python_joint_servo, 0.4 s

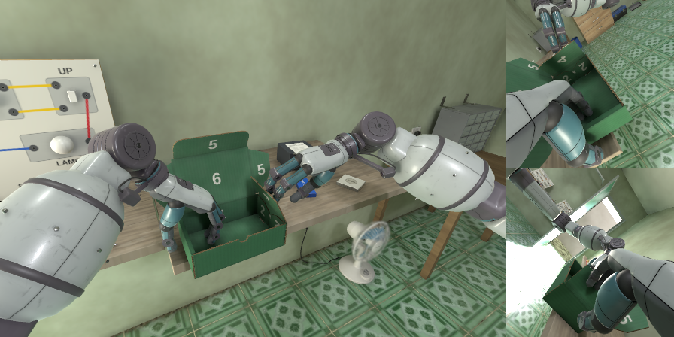R joints 133 50 -65 87 134 -62 -67, 863 -137 924, 29 48 -82, -14 88 46, 56, tips 21 20 153, 30 94 155, 6 98 155. L joints 135 30 -65 73 104 -91 -43, 892 92 847, 2 9 -100, -1 100 9, 66, tips 22 -15 153, 30 -101 154, 6 -102 154. Torso joints 97. Base. Camera 454 161 1250, 79 -40 -46, -44 -90 2
right.servo_j([2.324, 0.874, -1.135, 1.522, 2.336, -1.090, -1.170])
right.gripper.move(0.056)
right.move_thumb(0.021, 0.020, 0.153)
right.move_index(0.030, 0.094, 0.155)
right.move_middle(0.006, 0.098, 0.155)
left.servo_j([2.363, 0.532, -1.127, 1.281, 1.822, -1.587, -0.758])
left.gripper.move(0.066)
left.move_thumb(0.022, -0.015, 0.153)
left.move_index(0.030, -0.101, 0.154)
left.move_middle(0.006, -0.102, 0.154)
torso.move(0.097)
base.move(0.000, 0.000, 0.000)

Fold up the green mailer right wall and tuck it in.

right.servo_j([2.341, 0.773, -1.193, 1.415, 2.364, -1.149, -1.051])
right.move_thumb(0.021, 0.020, 0.154)
right.move_index(0.030, 0.097, 0.155)
right.move_middle(0.006, 0.096, 0.155)
left.servo_j([2.362, 0.529, -1.135, 1.282, 1.815, -1.590, -0.758])
left.gripper.move(0.069)
left.move_index(0.032, -0.107, 0.155)
